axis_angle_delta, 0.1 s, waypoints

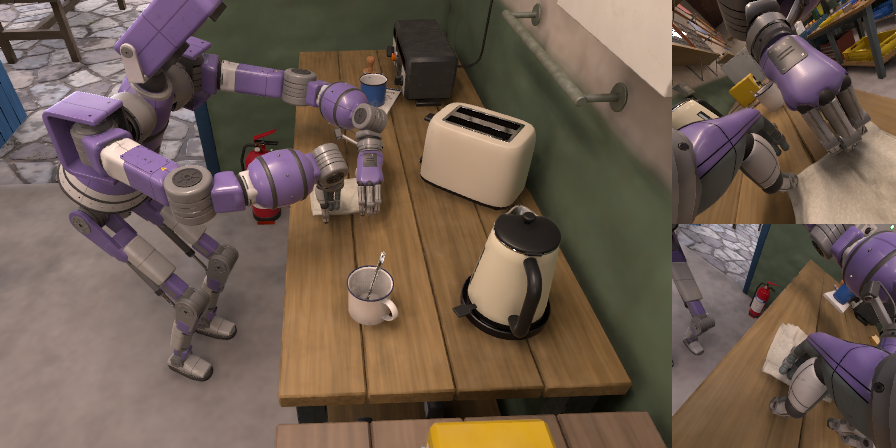R 565 -33 889, 4 -9 -100, -31 95 -10, 38, tips 15 21 124, 21 74 125, 4 74 125, -12 74 122. L 653 10 896, 7 -20 -98, -30 93 -21, 36, tips 15 -21 124, 21 -72 125, 4 -73 125, -12 -73 121. Camera 905 -933 1691, -25 71 -66, 95 32 -2

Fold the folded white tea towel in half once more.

right position: 0.3 -1.0 0.8; rotation: -0.92 -0.35 0.18 0.2; gripper: 4.0; thumb: 0.0 -0.1 0.0; index: 0.0 0.1 0.0; middle: 0.0 0.1 0.0; ring: 0.0 0.1 0.0
left position: -1.3 1.7 2.6; rotation: -0.95 -0.30 0.00 8.4; gripper: 3.9; thumb: 0.0 0.1 0.0; index: 0.0 -0.2 0.0; middle: 0.0 -0.2 0.0; ring: 0.0 -0.1 0.0
